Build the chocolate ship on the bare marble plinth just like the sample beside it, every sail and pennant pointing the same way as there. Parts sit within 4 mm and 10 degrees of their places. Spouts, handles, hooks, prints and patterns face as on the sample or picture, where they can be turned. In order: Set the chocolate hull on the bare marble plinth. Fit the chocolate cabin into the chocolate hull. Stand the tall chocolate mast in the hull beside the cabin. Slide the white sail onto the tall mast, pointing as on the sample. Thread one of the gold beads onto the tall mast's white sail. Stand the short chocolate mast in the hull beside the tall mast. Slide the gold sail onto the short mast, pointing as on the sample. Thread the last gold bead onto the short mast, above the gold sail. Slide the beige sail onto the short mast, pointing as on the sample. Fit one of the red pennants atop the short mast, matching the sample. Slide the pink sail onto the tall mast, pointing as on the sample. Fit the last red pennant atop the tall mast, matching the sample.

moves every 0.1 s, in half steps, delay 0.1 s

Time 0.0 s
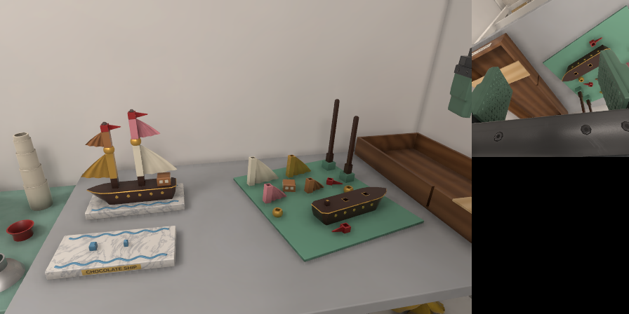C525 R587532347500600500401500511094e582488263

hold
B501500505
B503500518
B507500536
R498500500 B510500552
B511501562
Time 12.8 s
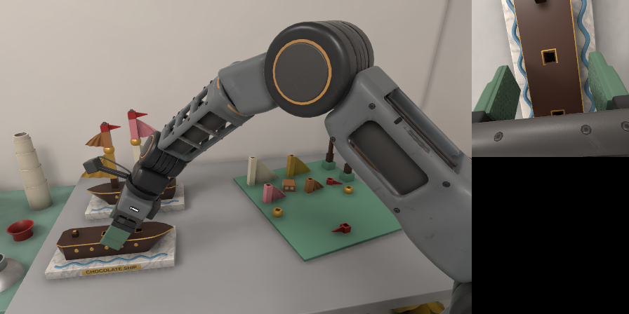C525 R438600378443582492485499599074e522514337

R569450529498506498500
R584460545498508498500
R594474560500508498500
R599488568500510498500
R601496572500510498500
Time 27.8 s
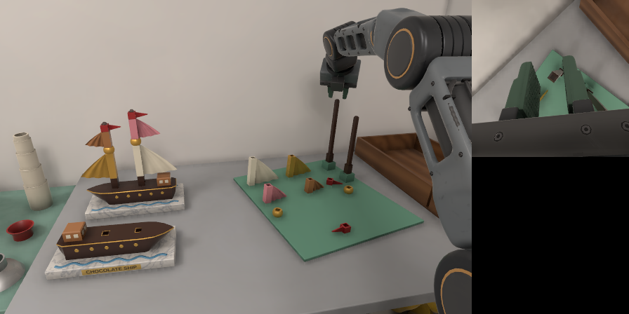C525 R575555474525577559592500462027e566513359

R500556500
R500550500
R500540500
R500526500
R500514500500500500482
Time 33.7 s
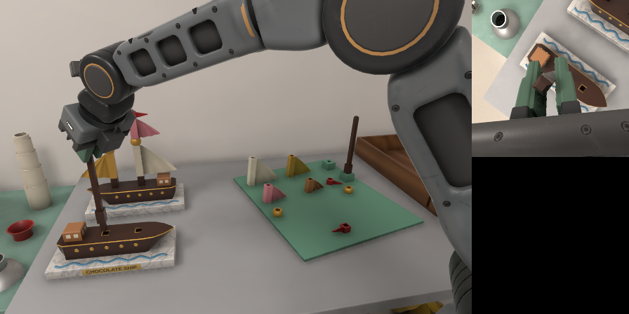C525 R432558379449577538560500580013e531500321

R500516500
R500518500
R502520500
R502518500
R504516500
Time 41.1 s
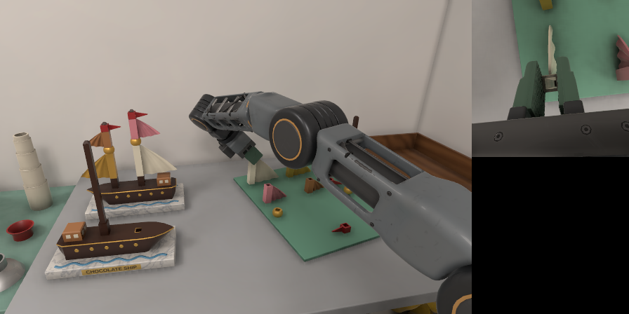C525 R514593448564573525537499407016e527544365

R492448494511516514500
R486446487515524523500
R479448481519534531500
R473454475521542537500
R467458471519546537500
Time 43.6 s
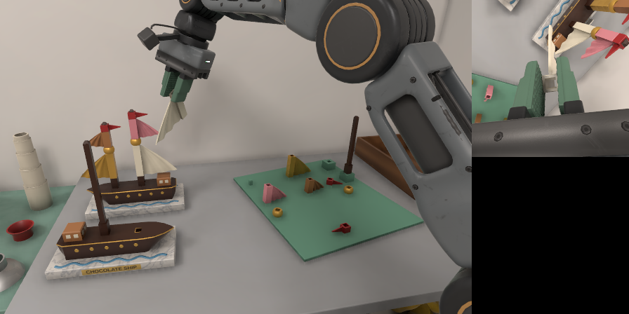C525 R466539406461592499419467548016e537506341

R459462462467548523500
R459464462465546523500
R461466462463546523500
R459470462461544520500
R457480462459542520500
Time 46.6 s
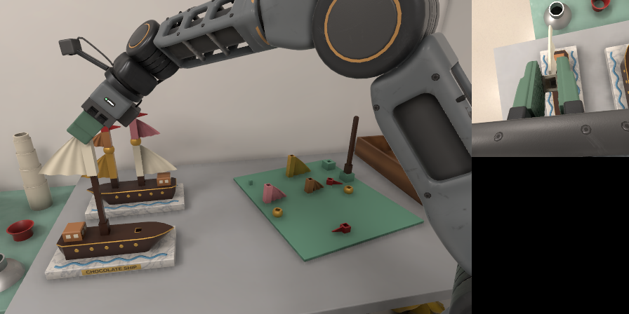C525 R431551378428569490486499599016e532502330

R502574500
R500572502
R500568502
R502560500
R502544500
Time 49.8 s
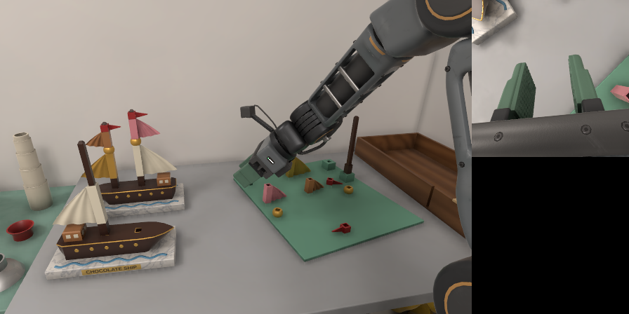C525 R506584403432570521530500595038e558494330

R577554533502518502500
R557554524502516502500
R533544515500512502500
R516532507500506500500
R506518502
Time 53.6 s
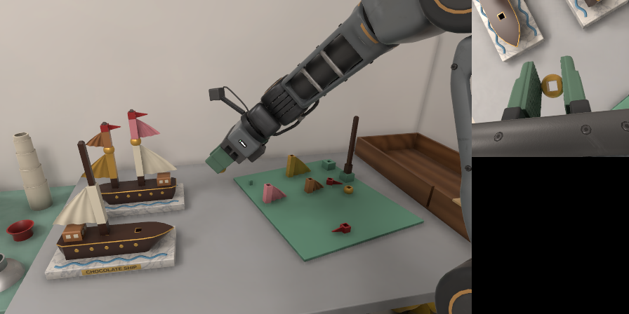C525 R488573397431571515521500598024e556492325

R413434464500480502500
R413436464500480502500
R415436465500482502500
R413436464500482504500
R411442464500482504500
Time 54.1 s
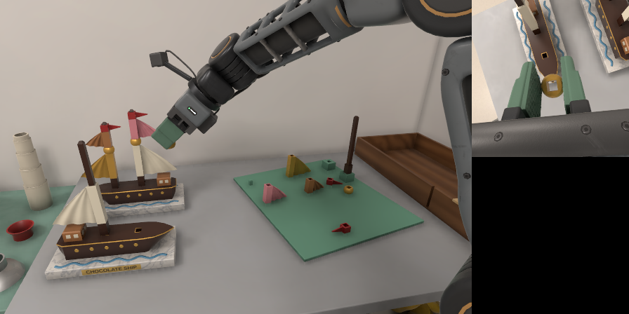C525 R462553387429571501502500600024e550493323

R411452466500482504500
R419470473500484504500
R431488479500486504500
R451502486498492504500
R470508491500496504500
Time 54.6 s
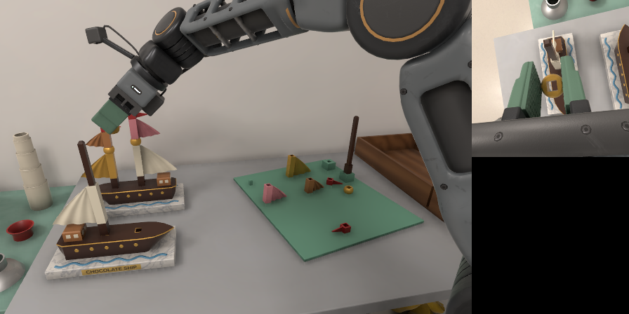C525 R441545380428569491487499599024e539498327

R488504498500498502500
R496502500
R500500500
hold
hold
hold
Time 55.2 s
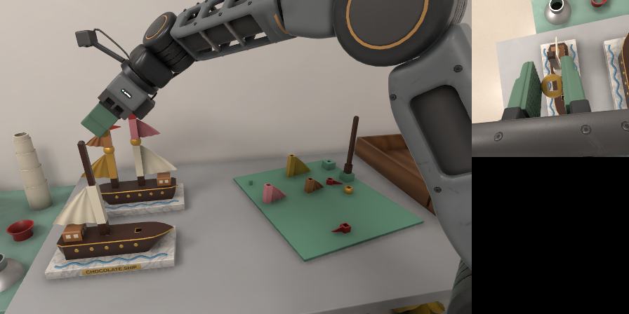C525 R437546379428568489485500599024e537499328

R492500500
R480500497500502500500
R468502497
R462504494498504500500
R466506495
R476508495500502500500
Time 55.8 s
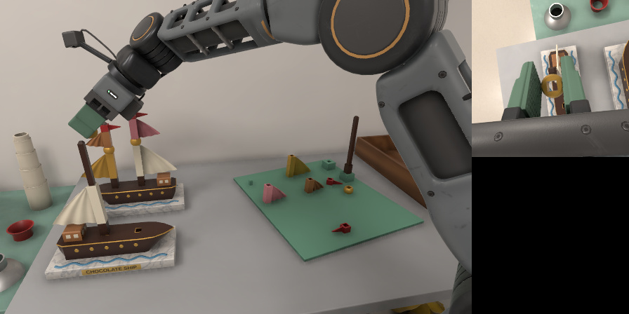C525 R431546378427568490487501599024e533502330

R490510500
R500516502
R510518502
R518520503
R522518503
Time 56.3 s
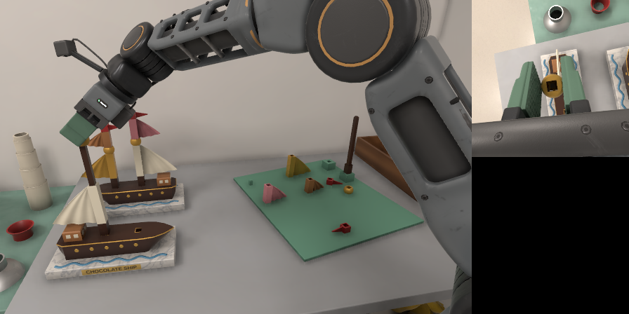C525 R429550378427568491488501599024e531503330

R520516505
R512514502
R502516500
R492524500
R488534500
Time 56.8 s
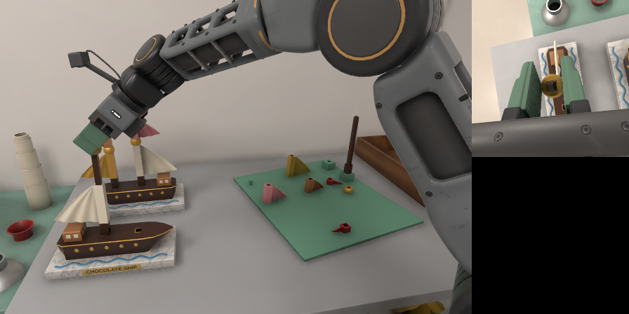C525 R432554378427568491488500599024e533502330

R490544498
R494550498
R498546500
R500540500
R500524500
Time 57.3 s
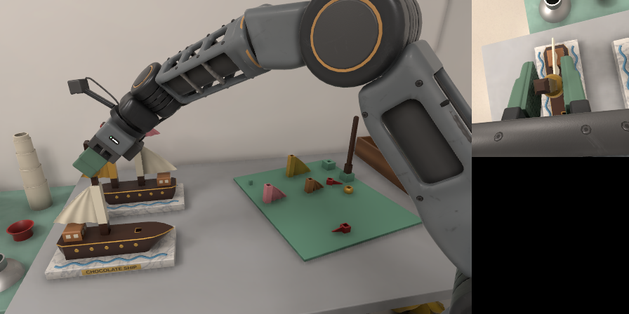C525 R430566378427568491488501599024e529505332

R502512500500500498515
hold
R500502500
hold
hold
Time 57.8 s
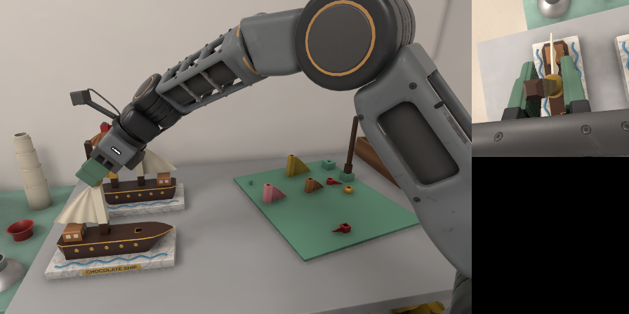C525 R430570378428569491488501599024e529506332

hold
hold
hold
R506494502
R514486503
R528476503
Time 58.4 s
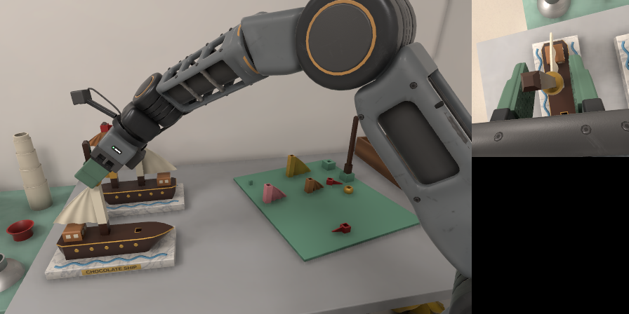C525 R431569378428569491488501599039e529506332

R540466506500502500485
R555458514498506498500
R571458523498510494500
R585464531496514492500
R592474540496518490500
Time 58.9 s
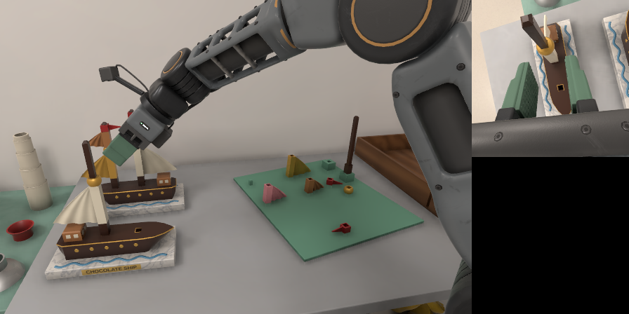C525 R446559382429570494494502600028e538499329

R596484550496522488500
R598490554496524488500
R598494556496524490500
R598496556498526490500
R598496556498526490500
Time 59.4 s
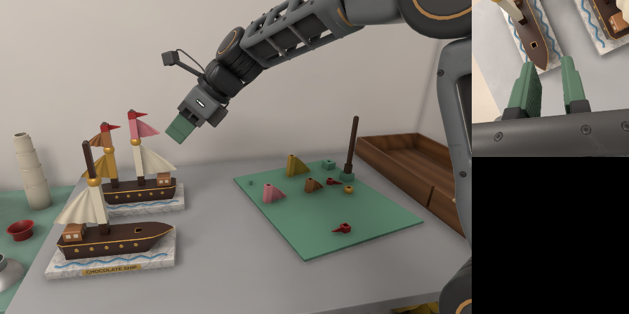C525 R472555395436577506516505599024e550493325

R600496556498526492500
R600496558498526492500
R600496558498526492500
R598496558500528494500
R598496558500528494500
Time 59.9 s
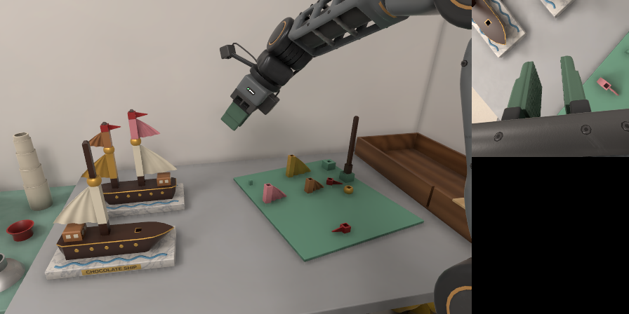C525 R500554410445581519539505592024e558491324

R600496556500526494500
R600496556502526496500
R598496558502528496500
R598494558502528498500
R598496558502528498500
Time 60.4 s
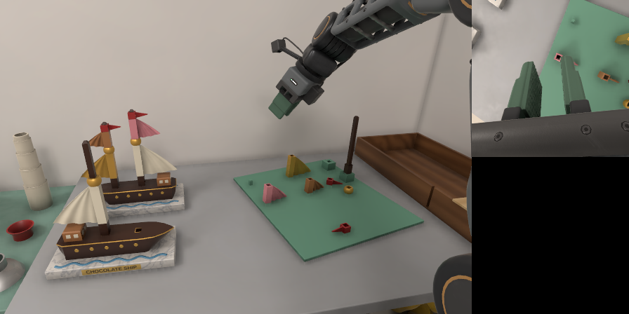C525 R527552425454583533561502579024e563492326

R600494556504526498500
R600494556504526500500
R598494556506528500500
R598494556506528500500
R598496556506526502500
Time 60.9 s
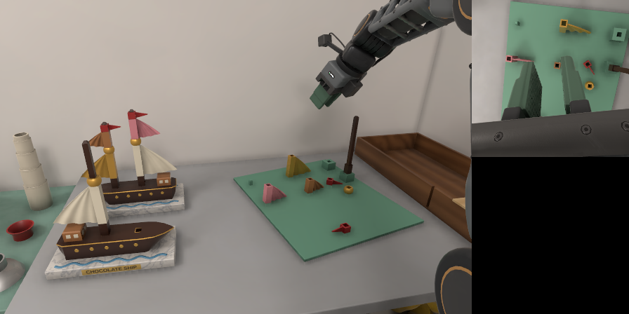C525 R554551439465581546579500561024e568494332

R596502556506526502500
R590510554506524502500
R574520543506522504500
R559528532506518504500
R537528520506512502500
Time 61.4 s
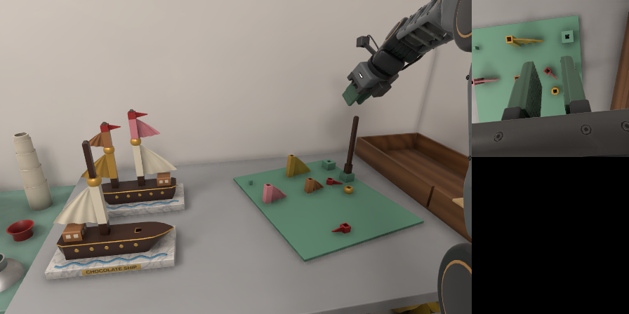C525 R577553452473578556590500544024e575498341

R518524511
R506514504500502500500
hold
hold
hold
hold
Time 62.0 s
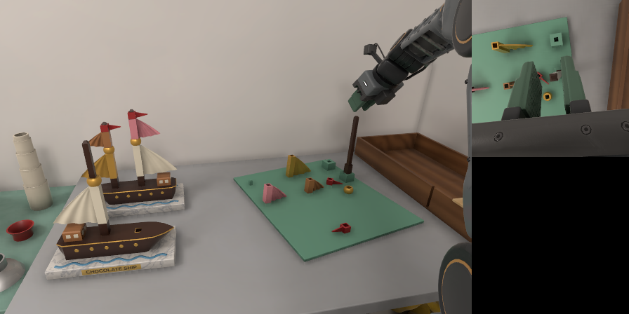C525 R582558454475577559592500538024e577500344

R498508500500500498500
R500520498
R500538498
R502550500500502500500
R500556500
R500558500
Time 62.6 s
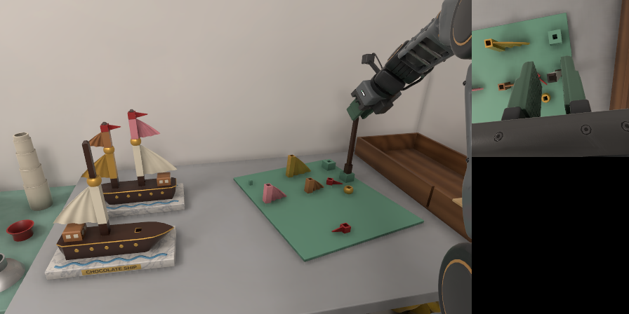C525 R582564454476577559592500538024e577501345

R500550500
R500540500
R500526500
R500512500500500500484
R500504500
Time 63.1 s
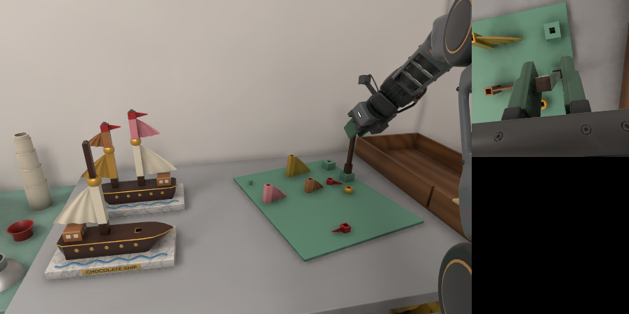C525 R582577454476577560593500538024e578504349

R500504500
R500502500
hold
hold
hold
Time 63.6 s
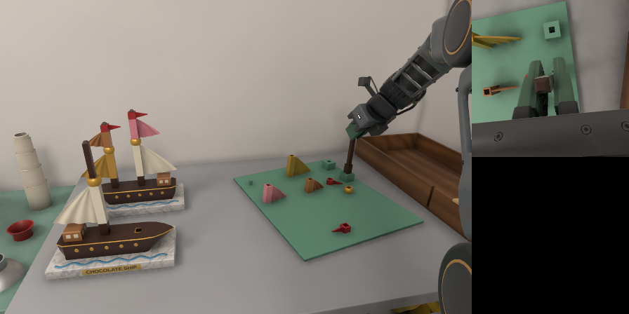C525 R582578454476577560593499538010e578504349

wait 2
R500494500
R500488500
R500476500
R498464498
R488452492498496498500
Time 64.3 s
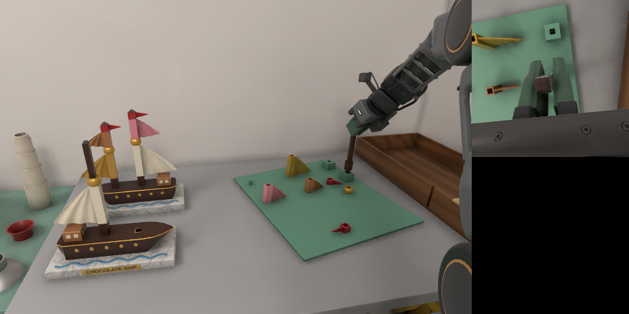C525 R582574454476577560593500538009e578503348

R475446485496490496500
R453448474496484496500
R435458463494480496500
R418474453494478494500
R410486448494476494500
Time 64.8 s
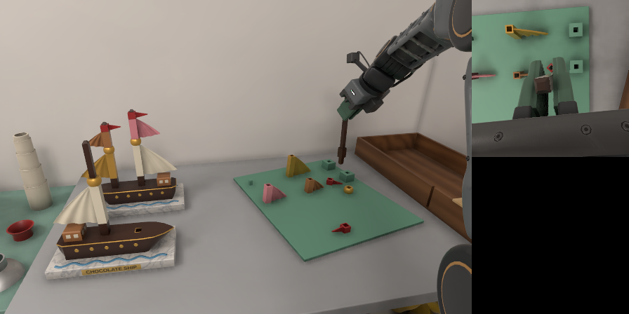C525 R570562448472580553587498549009e574498341

R406492446494474496500
R404496444494472496500
R404496446494472496500
R404496446494472498500
R404496444494472498500
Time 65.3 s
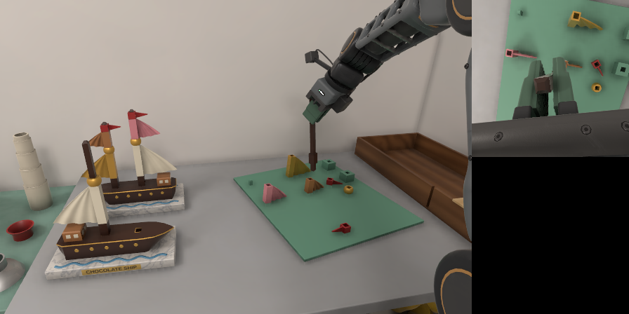C525 R544560433464584541572497569009e567494332

R404496444496472498500
R404494444496472500500
R406494446496472502500
R404496446496472502500
R404496446498474502500
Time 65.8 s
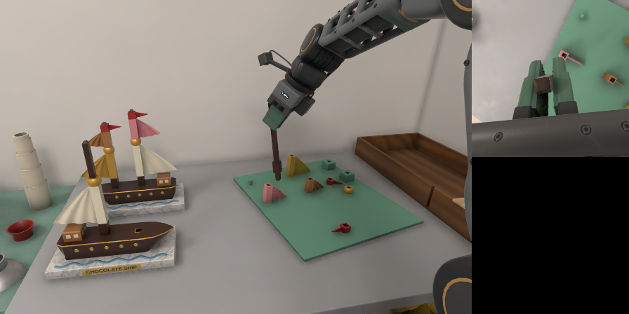C525 R520559420457585529553499585009e562492326

R404494444498474504500
R406494444498472504500
R406494446500472504500
R404494446500472506500
R404494444500472508500
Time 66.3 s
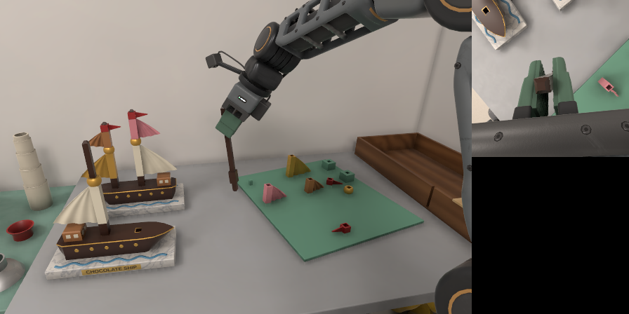C525 R494558405449585515530501595009e556492325

R404494446500474508500
R404494446500474508500
R406496446502474508500
R408502448502474508500
R412510450502474510500
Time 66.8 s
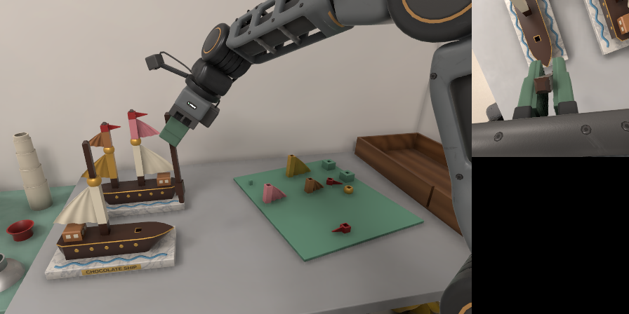C525 R467556390442581502505501600009e548494326

R426520459502478510500
R445526470502484508500
R467528483500490506500
R482524491500494504500
R494514498
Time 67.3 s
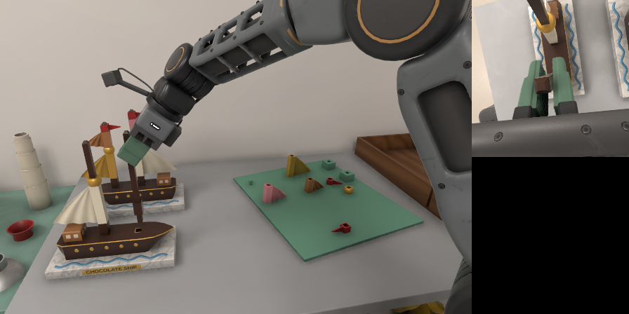C525 R449562380437577491487500599009e539498328

R500504500
hold
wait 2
R500502500
R500506500
R500510500
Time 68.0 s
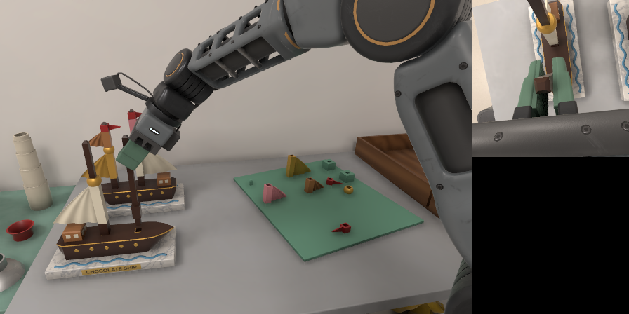C525 R448564380436577491486500599009e539499329

R502512498
R502514498
R500516500500500502500
R498518502
R500518502
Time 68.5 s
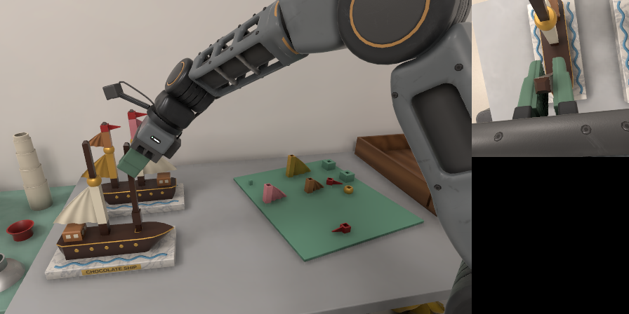C525 R448568380436576491486500599010e538499329

R500518500
R498516500
R498512500
R498508500
hold
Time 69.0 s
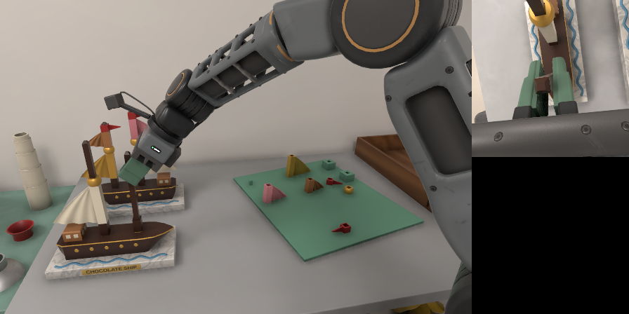C525 R448572380436576491486500599009e537500331

hold
R500500500500500500514
hold
hold
hold
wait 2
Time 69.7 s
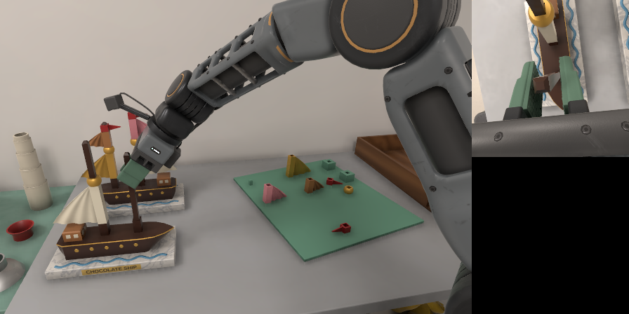C525 R448572380436576491486500599024e537500331

hold
hold
hold
R506494500
R514486501
R524474503
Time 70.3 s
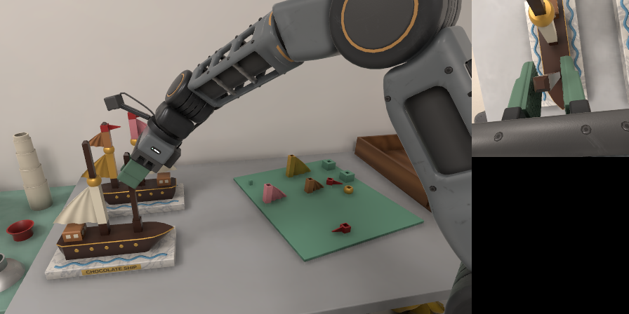C525 R448572380436576491486500599024e537500330

R536462509500502500514
R551456520500504500500
R565460531500506500500
R574472547500510500500
R580488563500512502500
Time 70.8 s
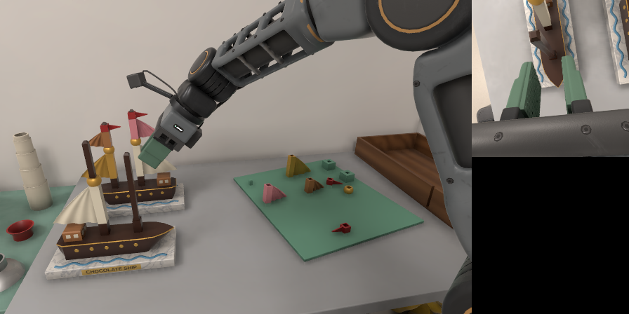C525 R458563383435576493488500599026e545495327

R583504577500514502500
R583514583500516502500
R581520583500516504500
R581520585500516504500
R581520585500516502500
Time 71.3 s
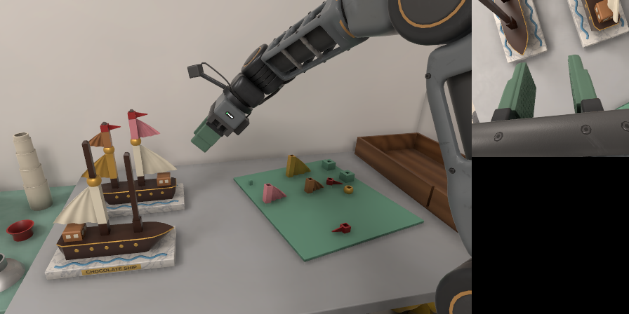C525 R483563404433574502503500600038e552495332

R581520585500514504500
R581522585500514504500
R583522585500516504500
R581520585500516504500
R581518585500516506500
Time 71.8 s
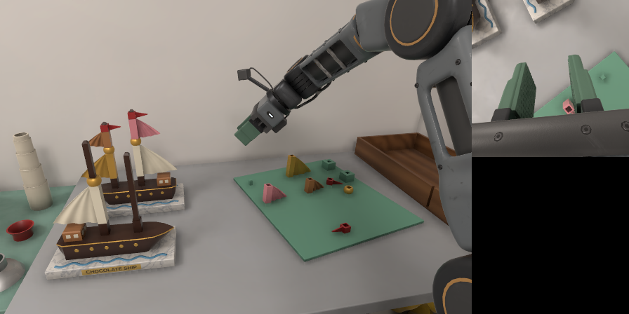C525 R503568425431572510515501599038e558501345

R581520585500516506500
R581522583500516506500
R579528581500514506500
R573534577500514506500
R560540562500512506500
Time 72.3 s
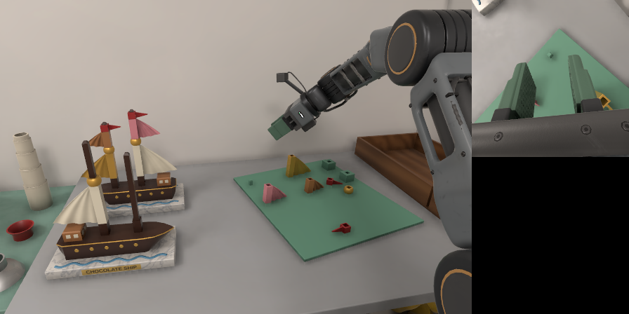C525 R528575450429568520530503595038e566513359

R544542546500510504500
R527538529500508502500
R513528515
R504514504500502502500
hold
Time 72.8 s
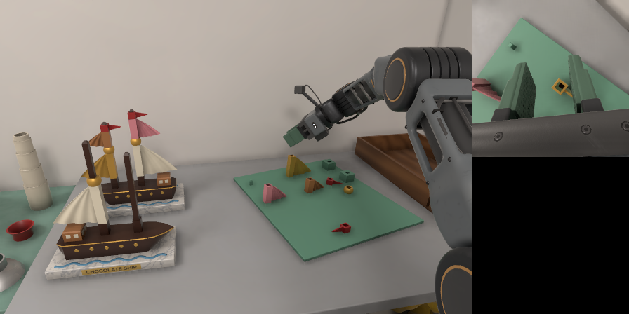C525 R539585461429566525538505593038e570524368

R500502500
hold
hold
R500506500
R500516500
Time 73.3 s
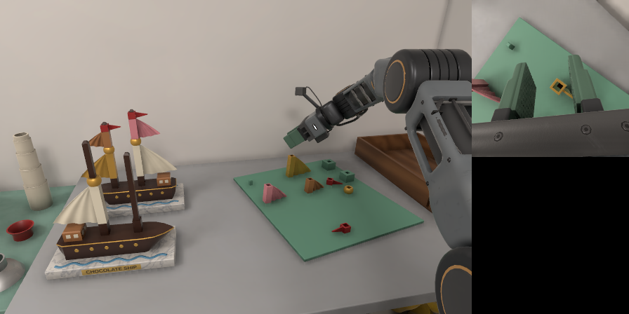C525 R539586461428565526538505592038e571524368

R500530500502502500500
R500540500
R500540500
R500532502
R500520500
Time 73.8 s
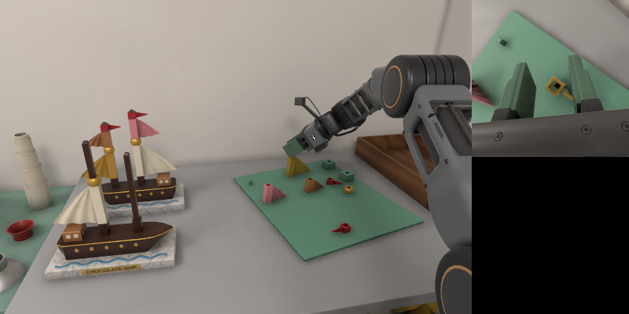C525 R539594461429565527539504592038e571527370

R500508500500500498483
hold
R500502500
hold
hold
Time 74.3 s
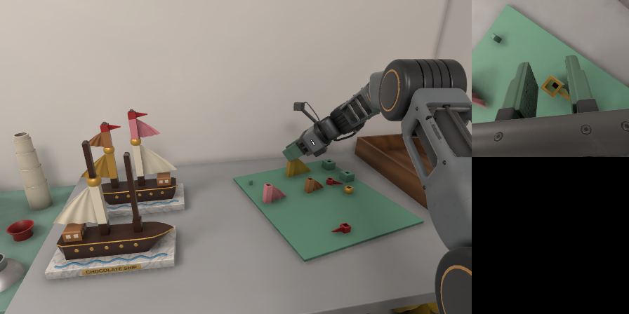C525 R539597461429565527539504592028e571528370

hold
hold
R500500500500500500497
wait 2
R500494500
R500488500
R498472498
R494460496
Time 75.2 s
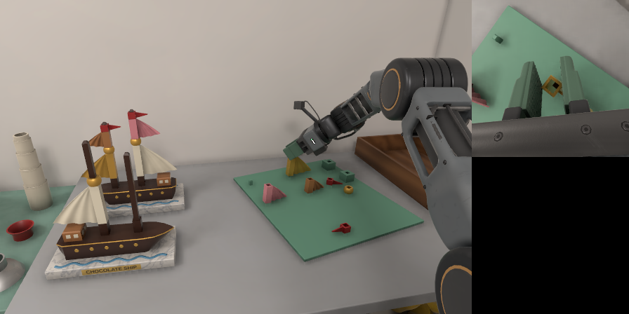C525 R539595461429565527539504592023e571528370

R483452483
R467454469500500498500
R448466450502498496500
R431482435
R425500429500498496500
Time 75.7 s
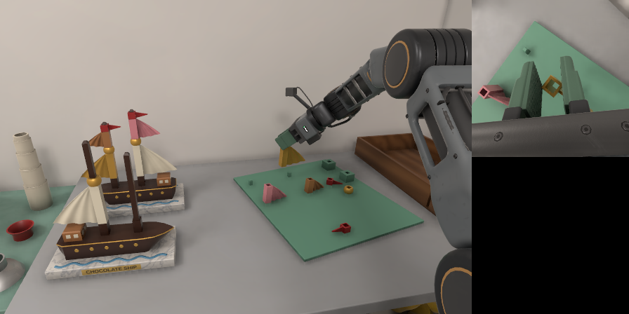C525 R530584452430566527538502592023e567517363

R427516429500498496500
R440530442502498498500
R456536458502498498500
R475534475500498498500
R488528490
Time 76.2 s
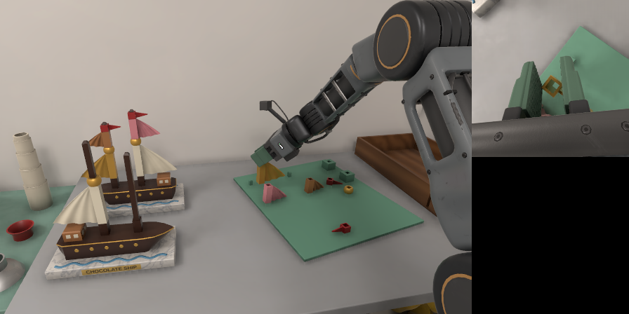C525 R513590437432568527537500593023e559509354

R496516496
hold
R500500500
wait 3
R500502500
R500506500
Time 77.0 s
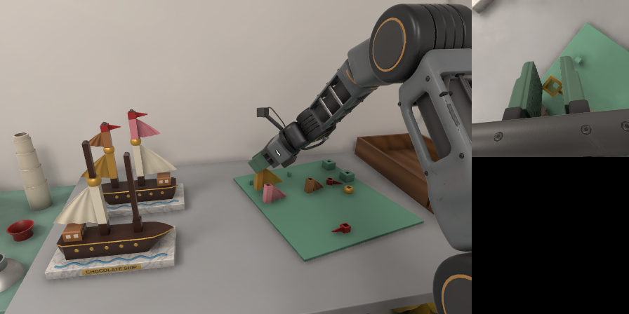C525 R513593437432568527537500593023e558510355

R500510500502500498500
R500512500
R500512498
R500508500500500500514
R500504500
